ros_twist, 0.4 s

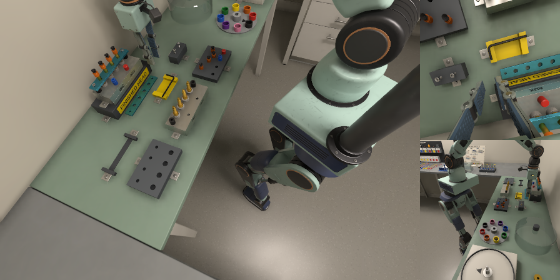R 539 238 934, 0 0 -100, -42 91 0, 26. Camera -26 465 1430, 35 -27 -90, -68 -73 -5

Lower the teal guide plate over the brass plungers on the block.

twist: {linear: {x: 0.002, y: 0.001, z: -0.068}, angular: {x: 0.00, y: 0.00, z: -0.01}}
gripper: {position: 0.026}
